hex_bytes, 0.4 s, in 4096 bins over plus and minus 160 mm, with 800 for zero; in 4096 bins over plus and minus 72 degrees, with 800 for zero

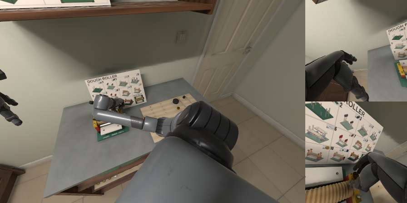R -245 579 463, -1 100 0, 30 0 95, 31, tips 17 23 124, 26 70 125, 6 70 125, -13 40 67. L -476 280 210, 0 100 0, 80 0 -61, 96, tips 17 13 122, 29 -106 123, 6 -107 125, -18 -107 121. Base. Head -53 47. Camera 711, 0 73 68, 100 0 0

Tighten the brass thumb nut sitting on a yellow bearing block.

7EE7F981280F80232EAA2800800800800800800800800800800800800800800800800800800000800800800800800800800800800800800800800800800800800
